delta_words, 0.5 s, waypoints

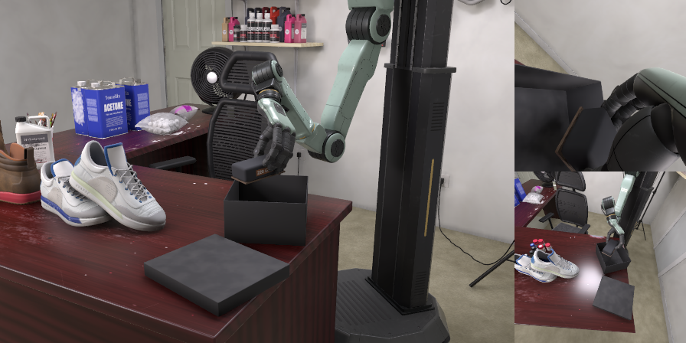R 24 342 1238, -39 88 -27, 57 0 -82, 62, tips 20 16 149, 27 97 150, 5 98 150, -16 97 146. Camera 513, 0 28 96, 100 0 0

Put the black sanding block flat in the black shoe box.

R right 20 down 5 near 15 ccw 3 close 14t500527495i500484498m500491498r501496500
